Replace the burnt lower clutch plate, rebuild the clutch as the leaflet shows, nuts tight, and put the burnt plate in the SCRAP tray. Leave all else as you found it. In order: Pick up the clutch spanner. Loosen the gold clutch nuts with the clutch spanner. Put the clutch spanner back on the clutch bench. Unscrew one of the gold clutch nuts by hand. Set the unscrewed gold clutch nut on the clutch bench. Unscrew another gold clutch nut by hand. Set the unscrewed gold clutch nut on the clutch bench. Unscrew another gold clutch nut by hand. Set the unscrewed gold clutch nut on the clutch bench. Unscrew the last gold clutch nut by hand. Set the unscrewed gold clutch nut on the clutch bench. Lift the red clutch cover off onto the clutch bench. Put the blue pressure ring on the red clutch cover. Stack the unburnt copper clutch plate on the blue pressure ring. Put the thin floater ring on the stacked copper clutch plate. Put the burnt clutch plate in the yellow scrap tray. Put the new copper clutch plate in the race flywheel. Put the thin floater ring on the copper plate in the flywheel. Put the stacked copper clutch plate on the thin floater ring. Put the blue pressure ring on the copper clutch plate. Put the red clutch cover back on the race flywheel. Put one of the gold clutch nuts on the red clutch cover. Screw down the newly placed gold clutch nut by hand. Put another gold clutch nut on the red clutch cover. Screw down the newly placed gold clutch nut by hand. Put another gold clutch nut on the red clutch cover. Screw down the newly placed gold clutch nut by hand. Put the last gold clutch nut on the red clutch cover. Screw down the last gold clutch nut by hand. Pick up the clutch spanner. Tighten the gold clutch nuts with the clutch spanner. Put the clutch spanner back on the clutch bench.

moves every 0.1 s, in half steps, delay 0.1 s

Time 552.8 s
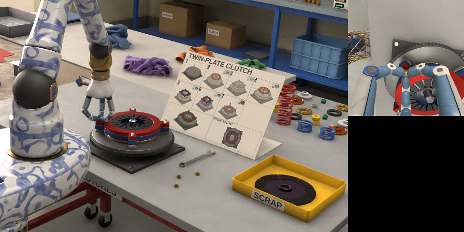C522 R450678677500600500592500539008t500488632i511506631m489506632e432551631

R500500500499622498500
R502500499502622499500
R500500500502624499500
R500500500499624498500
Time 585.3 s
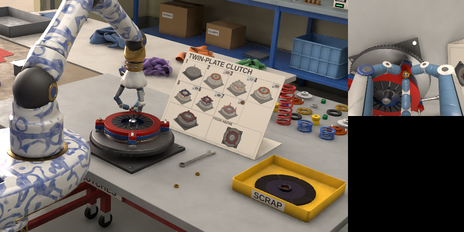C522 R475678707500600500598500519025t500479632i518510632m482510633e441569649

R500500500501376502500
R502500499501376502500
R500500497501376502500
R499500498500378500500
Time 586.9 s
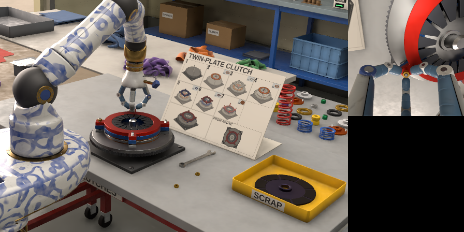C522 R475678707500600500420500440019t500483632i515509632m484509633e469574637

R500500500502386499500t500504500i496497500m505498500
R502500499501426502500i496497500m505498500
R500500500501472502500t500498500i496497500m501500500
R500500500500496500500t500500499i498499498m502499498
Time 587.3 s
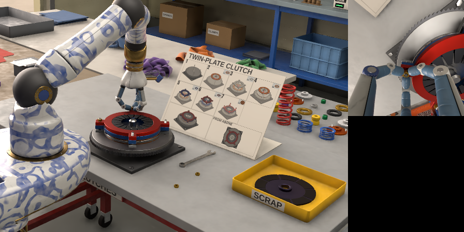C522 R475678707500600500474500404011t500486633i512506633m488507634e474578635

Rt500503498i496498497m505497496
R500500500i496498496m506497496
R500500500500508500500m505497497
R500498500500550500500m505497497
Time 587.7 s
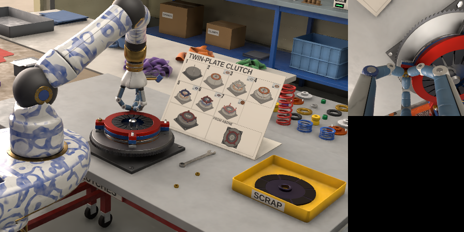C522 R475679707500600500474500404010t500487632i511506632m489507632e474578635

R500498500500596500500
R500500500499618498500i496498497
R500500500499622498500t500503498i495498497m506497496
R500498500500624500500i494497496m506496495
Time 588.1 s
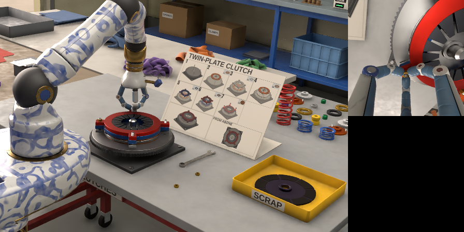C522 R475679707500600500419500441009t500487632i511506632m489506632e470575636

R500498500498624501500t500504498
R500498500497622500500
R500500500497622500500
R500500500499624498500
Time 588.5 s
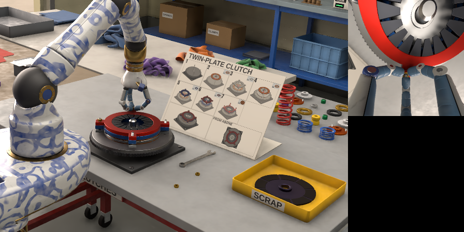C522 R475679707500600500404500527009t500487632i511506632m489506632e464572639

R502498499499624498500
R502498499499622498500m506497496
R500500500500622500500
R500498500500624500500
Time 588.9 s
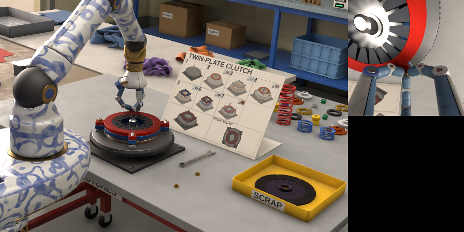C522 R475679707500600500461500592009t500487632i511506632m490507632e457570642

R500498500497622500500
R500500500497622500500
R502500499499622498500
R502500499499624498500
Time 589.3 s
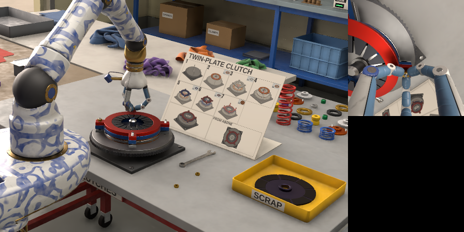C522 R475679707500600500548500588009t500487632i511506632m490507632e450569646

R500500500500624500500
R500500500500622500500
R500498500499622498500
R500500500499624498500
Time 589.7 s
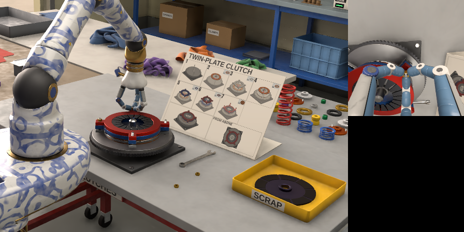C522 R475679707499600500598501518009t500487632i511506632m490507632e443569648

R500500500499624498500
R500500500499624498500
R500500500499622498500
R502500499499622498500
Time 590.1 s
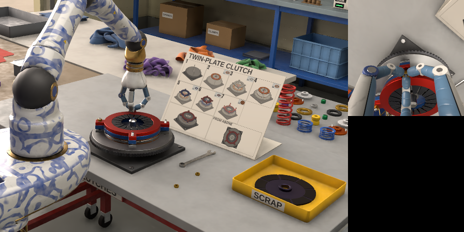C522 R475679707500600500575500434009t500487632i511506632m490507632e436571652

R502500499499622498500t500503498i495499498m504497498
R500500500499624498500t500501499i498500499m501499499
R500500500499616498500t500499500i501500500m500501500
R500500500500574500500t500499500i501500500m499501500
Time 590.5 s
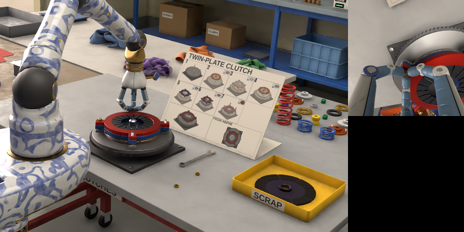C522 R475679707500600500496500400010t500487632i511506632m489507632e429573655

R500500500500520500500t500498500i502501500m499501500
R502500499500454500500t500497500m498500500
R502500499500404500500t500494500i505503500m495502500
R502500499501380502500i505503500m494503500
